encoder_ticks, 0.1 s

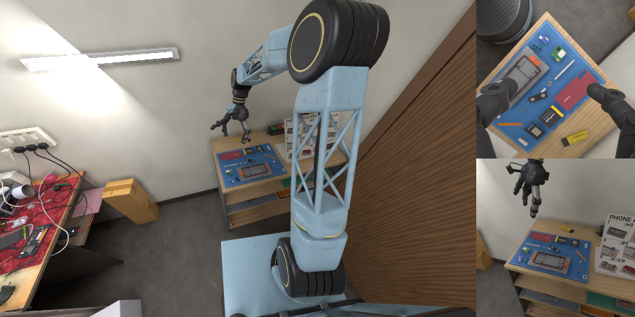R joints 5 26 15 98 5 67 -43, 664 127 292, -20 16 -97, 64 77 0, 88, tips 0 -61 176, 30 125 157, 0 51 178, -30 125 157. Torso joints 523. Camera 18 193 851, 65 -9 -75, -13 -99 0
2100,2345,2223,3158,2105,2808,1562,88,0,-61,176,30,125,157,0,51,178,-30,125,157,523

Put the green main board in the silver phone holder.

2093,2362,2245,3164,2047,2797,1454,70,0,-52,176,30,125,157,0,39,167,-30,125,157,523
